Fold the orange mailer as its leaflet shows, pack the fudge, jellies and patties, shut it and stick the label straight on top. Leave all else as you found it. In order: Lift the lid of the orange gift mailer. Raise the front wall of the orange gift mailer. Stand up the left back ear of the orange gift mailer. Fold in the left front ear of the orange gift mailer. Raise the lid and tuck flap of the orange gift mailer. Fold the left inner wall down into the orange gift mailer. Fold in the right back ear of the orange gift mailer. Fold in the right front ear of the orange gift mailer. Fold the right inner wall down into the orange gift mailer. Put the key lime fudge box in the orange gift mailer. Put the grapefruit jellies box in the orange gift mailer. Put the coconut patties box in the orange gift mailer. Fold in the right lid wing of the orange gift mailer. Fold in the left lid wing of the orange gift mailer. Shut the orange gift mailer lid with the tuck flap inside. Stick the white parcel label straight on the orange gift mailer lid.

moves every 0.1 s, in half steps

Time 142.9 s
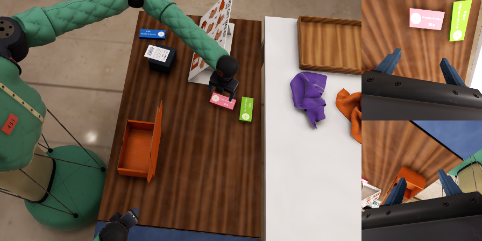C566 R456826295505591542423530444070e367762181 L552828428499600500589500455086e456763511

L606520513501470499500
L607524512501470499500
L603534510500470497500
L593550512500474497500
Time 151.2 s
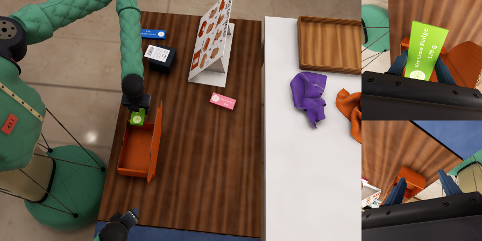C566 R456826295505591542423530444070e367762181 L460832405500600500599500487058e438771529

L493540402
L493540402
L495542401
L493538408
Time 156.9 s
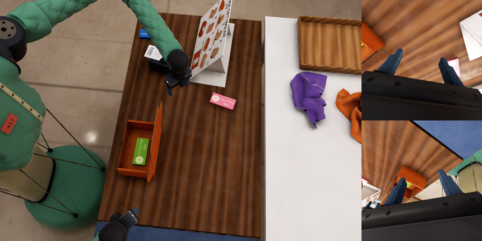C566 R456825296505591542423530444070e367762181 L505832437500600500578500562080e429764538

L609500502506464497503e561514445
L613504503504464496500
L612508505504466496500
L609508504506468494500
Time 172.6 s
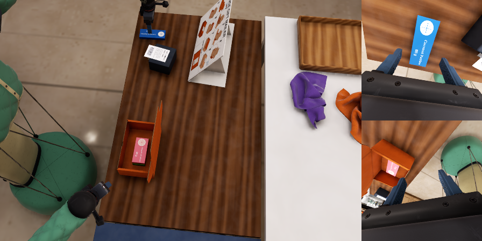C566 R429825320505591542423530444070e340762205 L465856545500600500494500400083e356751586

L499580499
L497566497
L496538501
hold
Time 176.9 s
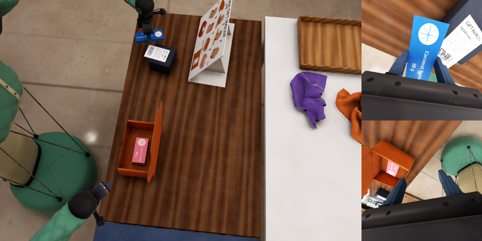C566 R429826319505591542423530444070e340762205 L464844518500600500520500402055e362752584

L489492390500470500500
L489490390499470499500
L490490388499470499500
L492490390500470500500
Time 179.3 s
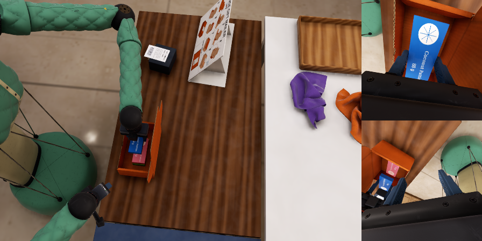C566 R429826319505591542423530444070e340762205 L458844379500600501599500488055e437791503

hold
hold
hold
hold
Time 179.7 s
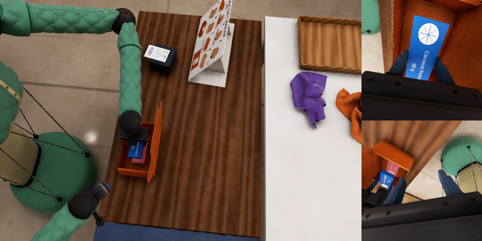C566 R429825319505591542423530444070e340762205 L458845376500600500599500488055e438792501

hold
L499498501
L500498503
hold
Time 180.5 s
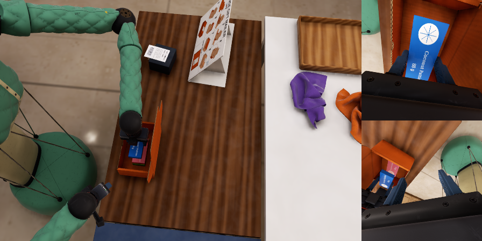C566 R429826319505591542423530444070e340762205 L458845376500600500599500488055e438792501

L507576501
L504580501
L501554501500500500521
L499528501
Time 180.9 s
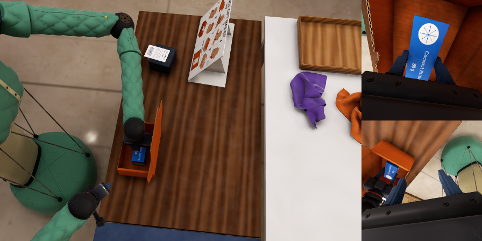C566 R429826319505591542423530444070e340762205 L460861376500600501599500488062e435798500

hold
hold
hold
hold
L500456511500500500492
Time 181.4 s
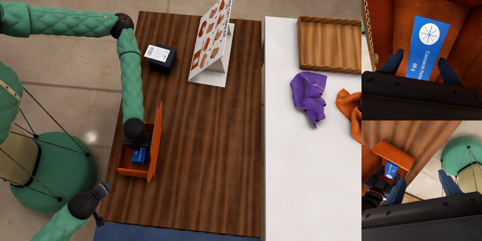C566 R429826319505591542423530444070e340762205 L459861376500600501599500488076e435799500

L500414520500498500485
L501396527497498500500
L501398533492500500492
L507406541483500503500
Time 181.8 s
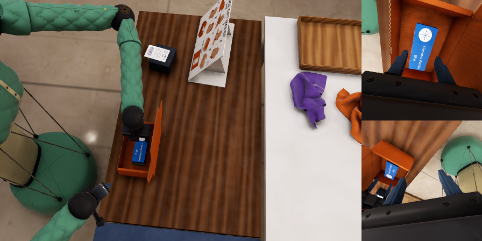C566 R429826319505591542423530444070e340762205 L460841381500600498599500489058e436790507

L514416548473500504500
L517424554467500504500
L517430557465500504495
L517434554465500504500
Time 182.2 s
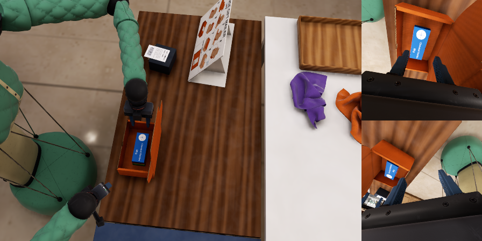C566 R429826319505591542423530444070e340762205 L463825392498597476599500489053e428786525

R504498501501502501500 L520434554465500504500
R535502499507512507500 L520434554463500506500
R569506499513522513500 L523434551463500506497
R586510499514526517500 L537440543463500506500
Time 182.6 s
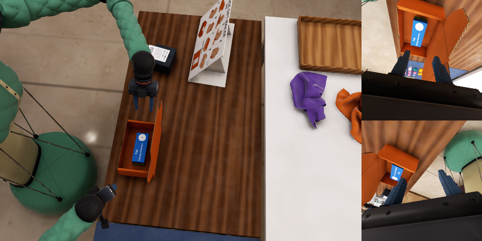C566 R436826319504589546417529452070e344764206 L468811403495587451599500489050e416784541

R588510500516526518500 L551448528465500507496
R586508499516526516500 L561468502467500507500
R586506499516528516500 L564488479472500506490e513528473
R585506497516528516500e558526527 L535520459483500503500
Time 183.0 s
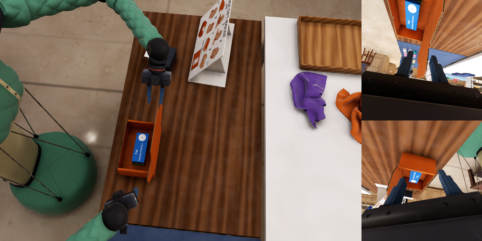C566 R455829318502583555406521472070e354770211 L480804404491573432599502489036e414787543

R588506497516528516500e559522528 L507544445494498500490
R585506497516526516500e556528531 L489556441499498499500
R586506499516528516500 L487554445499500499474
R588506500516528516500 L492532469
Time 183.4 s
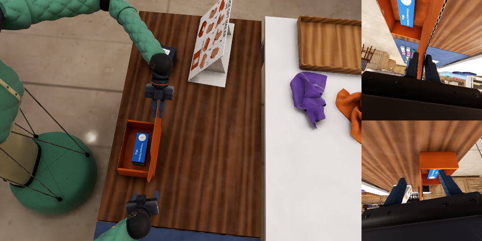C566 R475831318504577564401510494070e365775217 L481815392491571430599502489004e416794535

R586504507514526514500 L496510490
R466492506494490494500 L499502499
R426490500487480487500
hold
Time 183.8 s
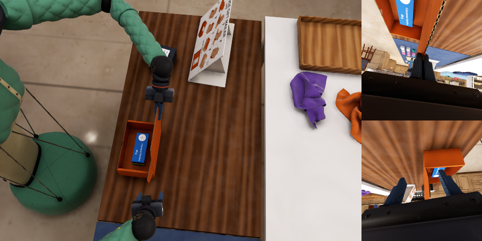C566 R476831317504576565401509495070e365776217 L481815392491571430599502489002e417794535

hold
hold
R540504503507512507500
R575506507514522514500e555524535
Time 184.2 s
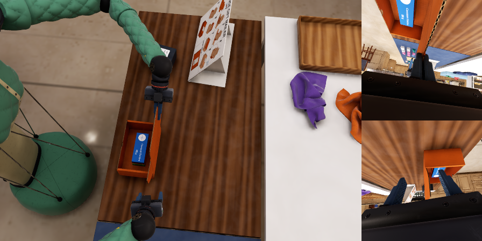C566 R479831318505575566400508499070e367777218 L481815392491571430599502489002e417794535

R572506530513520513500
R549502555508514509500
R518500572503508503500
R494496574500504500500
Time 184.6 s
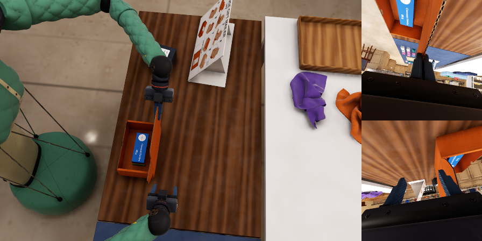C566 R490833327507571570400500510070e377781225 L481815392491571430599502489002e417794535

R463494562
R442494547
R442496544
R449498554
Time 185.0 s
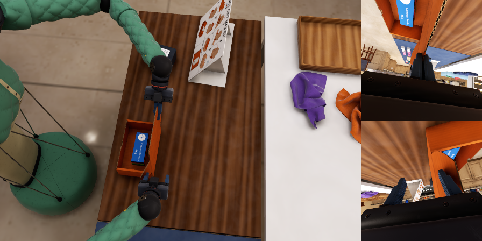C566 R481833338508571570401500511070e375781224 L480815392490571430599502488002e416794535

R462498569
R477500573501500501484e534512526
R494498562
R504496547500500500460
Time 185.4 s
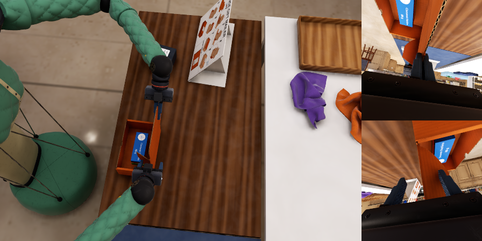C566 R476833351507571570401500510070e379782227 L481815392490571430599502488002e417794535

R504498527500500500460
R501496513500500500460
R500496506501500499469
R499496504
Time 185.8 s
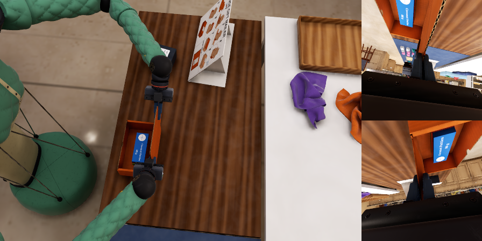C566 R476833355507571570400500509007e381783229 L481815392492571430599501489002e416794535

hold
R500496506
hold
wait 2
L496498499500500500540
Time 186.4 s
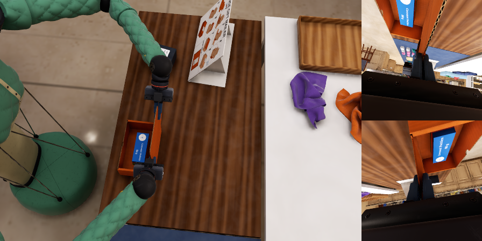C566 R476833355506571570400500509006e382783229 L481815392492571430599501489002e416794535

L496498499500500500540
L496498499501500501540
R499496501500502500500 L499496501501500501522
R499496501
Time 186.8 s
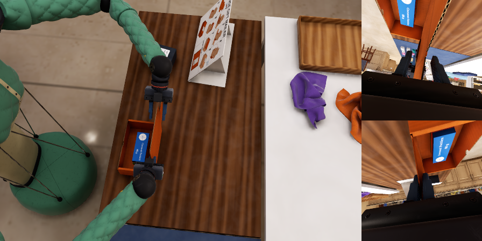C566 R476833355507571570400500509006e382783229 L481815392491571430599502489042e417794535

hold
L503480517500500500505
L510450547
L528440565499500501506
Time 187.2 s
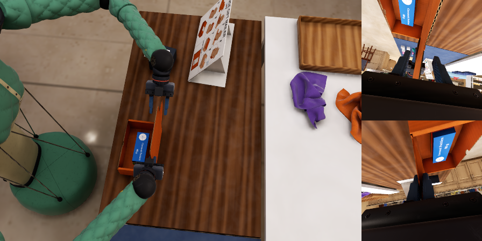C566 R476833355506571570400500509006e382783229 L483809398491571430599502489055e416792538

L554456565
L572494550499502499506
L582528534
L564562521500500497500
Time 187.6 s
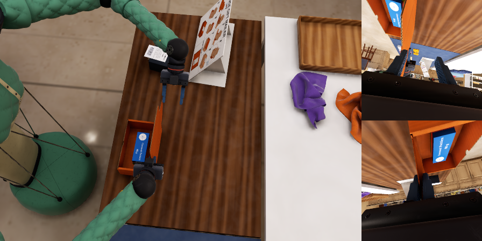C566 R477833355507571570400500509006e382783229 L498811408491570429599502488061e417789538

L532586516
L500594511501498499505
L480594506
L463568497500500500504
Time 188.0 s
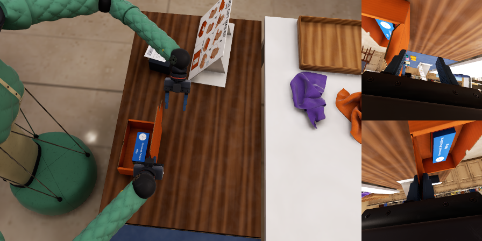C566 R476833356507571570400500510006e382783229 L498830410491571430599501489070e413796537

L442532490
L432506477
L434496464
L444496446
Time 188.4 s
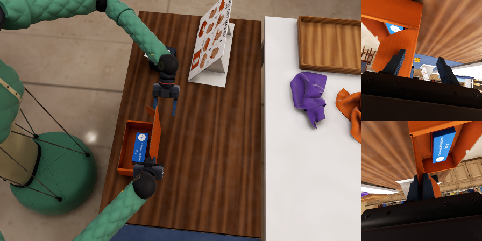C566 R476833355506571570400500508006e382783229 L486832404491571430599501489069e409799540

L458498435
L472498438500500500484
L489496449
L497496469499500499465
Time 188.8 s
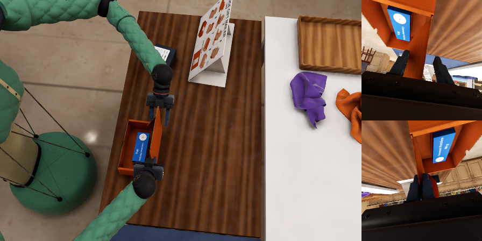C566 R477833355507571570400500510006e382783229 L481832393491571430599501488043e412802535

L499498484
L497498494500498500468
L496496496
L497496497
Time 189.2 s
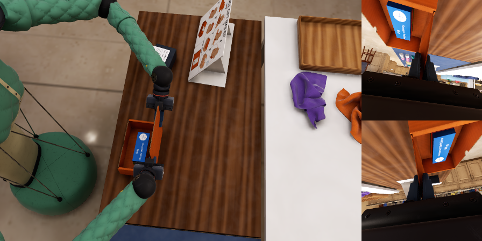C566 R477833355507571570400500509006e382783229 L481833391491571430599501488008e413802533

hold
hold
hold
R497496503500502500540
hold
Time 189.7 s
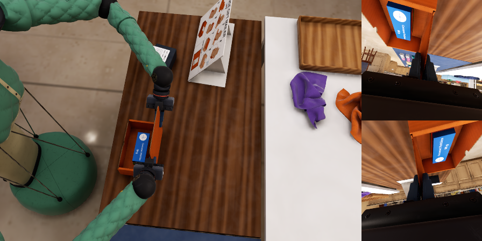C566 R477833355507571570400500510010e382783229 L481833391490571430599501487007e413802533

hold
hold
hold
hold
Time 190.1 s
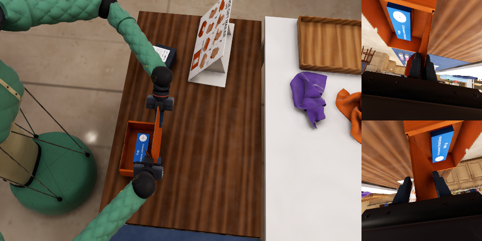C566 R476833355507571570401500510046e382783229 L481833391492571430599501489007e413802533

R496482484500502500500
R490454453500504500500
R495428432497504500509
R507418431490502501500
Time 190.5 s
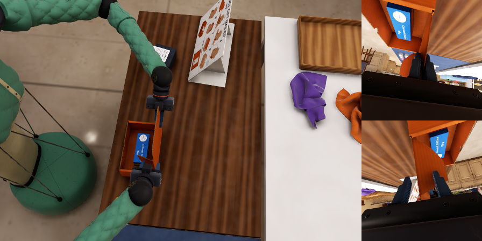C566 R476823345509572569401500512055e377778224 L481832391492571430599501489007e413802533

R523418446480502503519
R535418459473502504500
R540430483470500504503e562448526
R540448511466498506500e583452544
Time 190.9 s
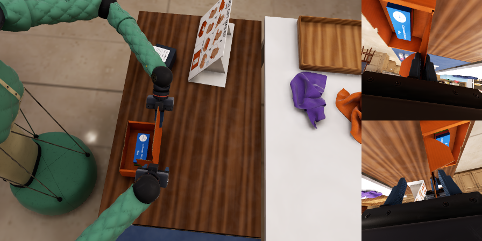C566 R484807338507584554401500513070e383767224 L481833391492571430599501489007e413802533

R537462534463500506500 Le507498493
R534472548462500504500
R530480555462500504500
R522484562463500506500
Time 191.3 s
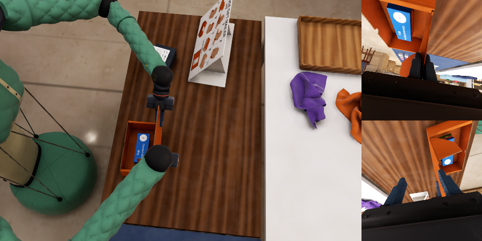C566 R491802347503596528401499512070e401757236 L482832392492571430599501489007e413801534

R517490579463500506500
R508504593466502503500
R493504578467502501500 L499498496
R472502559476502501500
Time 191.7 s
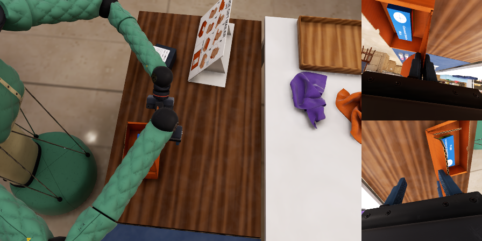C566 R492802364500600504401500512070e418750255 L481833391491571430599501489007e414801533

R453510538486502500500
R441522520
R439538510
R448556507501500501500
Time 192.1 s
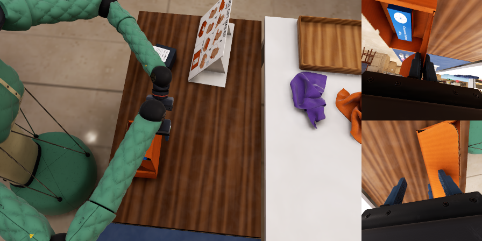C566 R481808368500600499401500513069e420751258 L481833391492571430599499488007e413801533

R458562506501500501478e494532497
R463554506
R470538504
R483520500
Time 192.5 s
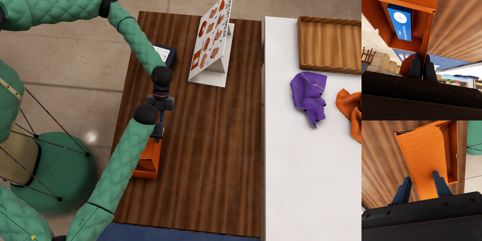C566 R475817369500600499401500513047e419755257 L481833391492571430599500488007e414801533

hold
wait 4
L499496499499498501539
hold
hold
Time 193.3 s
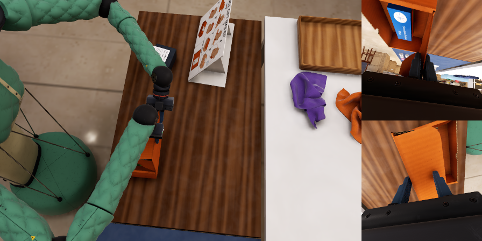C566 R475817369500600500401500513047e418756256 L481833391491571430599500488016e414802533

hold
hold
hold
L501482513503498500500
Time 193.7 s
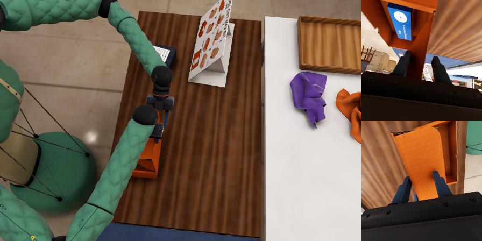C566 R474818369500600499401500513047e418756256 L481833391491570430599501489046e413802533

L507452544506498500500
L515438561507502499494
L525446557507508499500
L534478531504518499483
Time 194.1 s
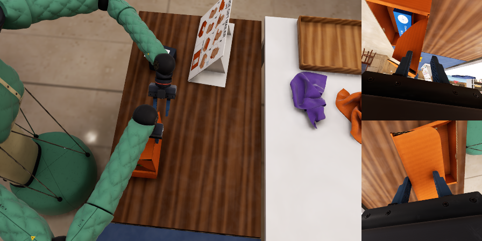C566 R474817369500600499401500513047e418756256 L485823402491574433599501487040e413794539

L544512502503528500500
R494504497500500497500 L545538477501534501490
R484508496500496492500 L538546468499536501500
R476512499500494486500 L520554460496536501494
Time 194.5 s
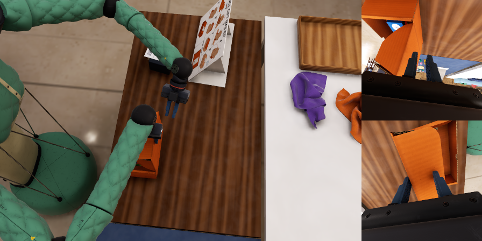C566 R473818369502600499401502512047e418756255 L494829400475573437593501464019e421797527

R470512499499494484500 L499562450494534503500
R476510499499496487500 L483568443493534504495
L479574439493534504500
R482510499500498492500 L478576438492534506494
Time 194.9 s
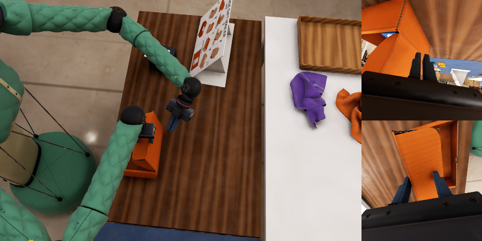C566 R469820369510599499401511509047e416757253 L493844389457569442581501441006e427804511

R463524500499500482500 L478574438492534506500
R448540501496500473503 L470562442493526504500
R443548503497500469500 L459540450497514503500
R449556503497500469504 L463522466500506500500
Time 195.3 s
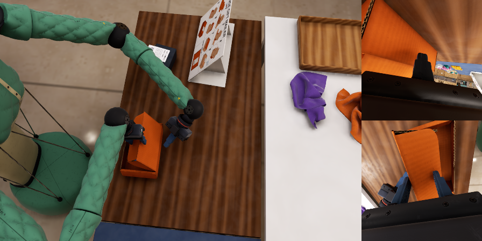C566 R460827370527596497404527509050e413761251 L487857376443564448568501427000e429811496

R456562504496500467500 L482506484
R469550503497500475500
R484528501499498487500
hold
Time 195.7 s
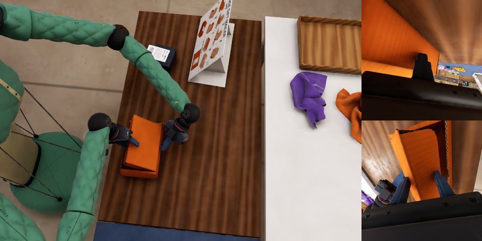C566 R454836370543590496410544508052e411768250 L484859374443564449568501426000e429812495

R500502500500500500500
hold
R497508500499500496503
R492522500500500489500
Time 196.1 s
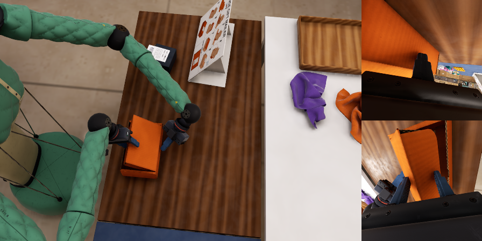C566 R454837370545589496411545508052e411769250 L485859374443564448568501426000e429812495

R489536500500500483504
R492542500499500482500e496530507
R492534500499500493500
R490524501500500517500
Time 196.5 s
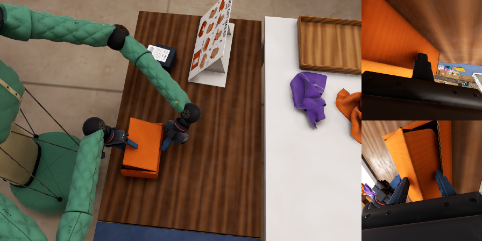C566 R451844371554584495416554508057e410774251 L485859374444564448568501427000e429812495

R487512501503500534496 L506480514501496499510
R487508501504500538500 L523448537503490497508
R487508501504500541500 L527418552507482493517
R490506501504500541500 L514402554513474490500
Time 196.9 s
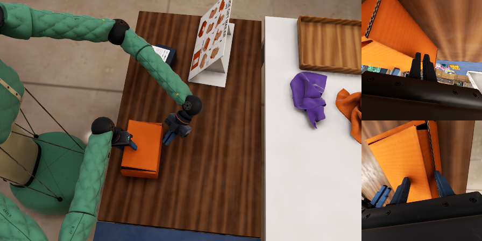C566 R449847371530595497405530508053e410773251 L489849381449567446573501432008e429807502

R492506500503500540500 L497402554516470487523
R493508501504500538500 L489410559514468486500
R494510500504500538500 L481424572511468486508
R497512500504500538500 L470444583509468486500
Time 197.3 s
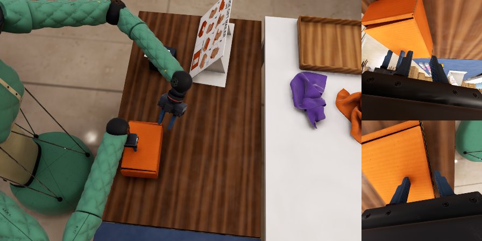C566 R448849371501600500400502509053e411773252 L487831394469577445587499451039e424797523

R497508500504500530500e511506517 L463462593506472486505
R497504500501500516500 L460472602506476486500
R503480494500500497500 L464482603500482486503
R511442486503500483500 L470494606497488486500e422472592
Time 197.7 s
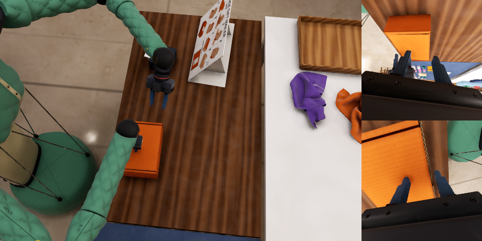C566 R448849371489599501401489509053e412772253 L479825415489582443594491467047e409790546

R521432476513500479500 L474504607496494484500
R526458466524500484500 L480510605493500484500
R527488459533502490497 L484516606492502483503
R526502458537502494500 L487516606492502483500
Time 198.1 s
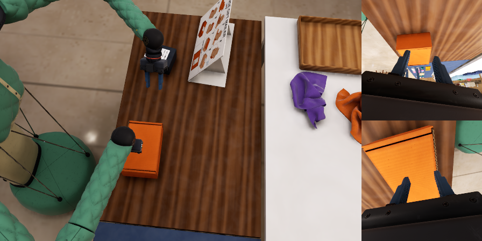C566 R454840365501599516400499509053e402769241 L475827438500579439593478470050e389783565

R524506459537500494495 L486516607493502484500
R526508460537500494500 L484516609492502486500
R524508462535500496500 L484514609490502484504
R521506462537500497500 L483514607492502483500
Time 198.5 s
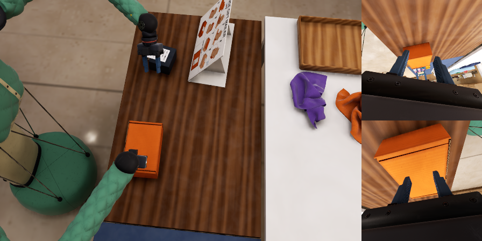C566 R459842357503591541400500508048e388774230 L472831461508575434589465471054e370774577

R524506459537500497496 L484514609493502484500
R524506459535500496500 L484514606493502484500
R517504469527500496500 L487514606492502483503
R509502483516502499500 L483516610492502483500
